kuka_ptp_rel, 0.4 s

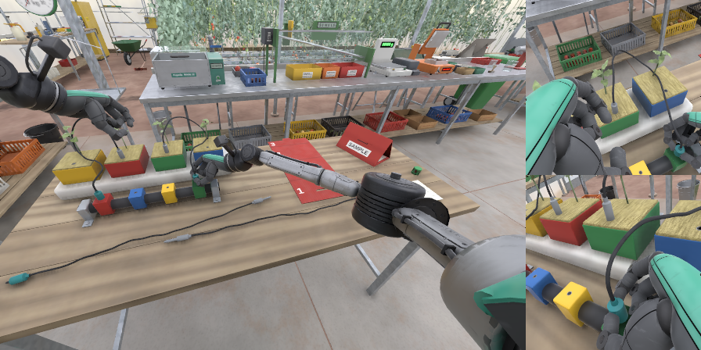R joints 69 23 -74 62 108 -31 13, 628 46 932, -18 74 -64, 96 27 4, 4, tips 19 34 105, 19 60 107, 7 45 63, -10 43 56, -22 42 51. L joints 101 48 -89 78 102 -51 32, 637 161 1113, -5 -50 -86, -99 10 0, 17, tips 17 -24 106, 17 -69 108, 6 -43 74, -10 -40 66, -21 -39 59. Torso joints 285. Base. Head -16 35. Camera 120 -24 1350, 74 -23 -64, -28 -96 2

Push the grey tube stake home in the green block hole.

R: PTP_REL {A1 -0.42, A2 -0.31, A3 0.18, A4 -0.43, A5 0.04, A6 0.11, A7 -0.53}
R: GRIP(0.0)
L: PTP_REL {A1 -0.02, A2 -0.06, A3 0.02, A4 -0.12, A5 0.05, A6 -0.02, A7 -0.08}
